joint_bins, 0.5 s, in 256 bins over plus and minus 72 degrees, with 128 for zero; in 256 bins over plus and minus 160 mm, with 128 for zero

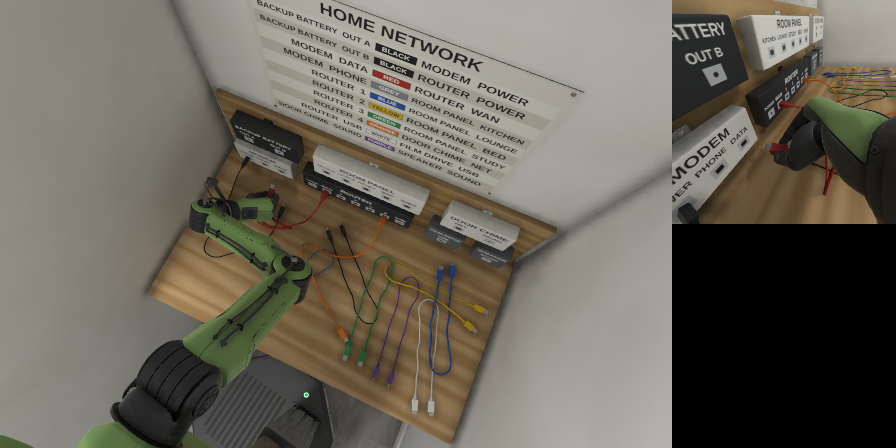R joints -9 48 90 -109 169, 285 -609 882, 19 -63 -76, -94 -33 4, 3, tips 15 34 124, 16 59 125, 7 45 63, -10 43 55. Torso joints 763. Base. Camera -133 -318 2063, 17 -26 -95, -84 -55 -1

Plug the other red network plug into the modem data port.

151 124 96 131 126 0 128 130 128 128 126 127 128 128 128 128 128 128 128 128 128 128
